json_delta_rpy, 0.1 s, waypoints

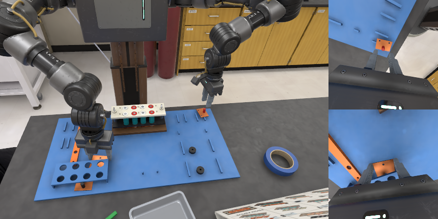R 556 -120 21, 1 0 -100, 20 98 0, 57. L 375 320 83, 0 0 -100, -99 -14 0, 31. Base. Camera 1005 12 662, -71 14 -69, 15 99 5

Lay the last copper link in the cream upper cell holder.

{"right": {"position": {"x": 0.0, "y": 0.2, "z": 0.1}, "rotation": {"roll": -0.1, "pitch": 0.2, "yaw": -0.4}, "grip": 0.43}, "left": {"position": {"x": 0.2, "y": -0.2, "z": 0.3}}}
